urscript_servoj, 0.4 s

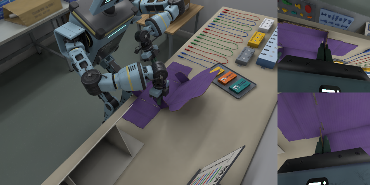R joints 118 31 -79 78 83 -96 46, 618 -205 53, 3 -1 -100, 1 100 -1, 2. L joints 135 16 -102 123 68 -86 109, 452 22 59, 48 1 -88, 0 100 1, 2. Torso joints 317. Base. Camera 1027 -837 913, -46 53 -72, 80 60 -7
servoj([2.0551, 0.5492, -1.3862, 1.3594, 1.4407, -1.6762, 0.7998]) # right
rq_move(250) # right
servoj([2.3566, 0.2784, -1.7862, 2.1428, 1.1837, -1.4954, 1.9082]) # left
rq_move(250) # left
set_torso([0.317])
set_base([0.000, 0.000, 0.0000])

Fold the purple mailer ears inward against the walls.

servoj([2.0210, 0.6701, -1.3878, 1.6442, 1.2761, -1.5508, 0.9519]) # right
rq_move(255) # right
servoj([2.2574, 0.2827, -1.6532, 1.6784, 1.7013, -1.5230, 1.3953]) # left
rq_move(255) # left
set_base([0.000, 0.000, 0.0001])
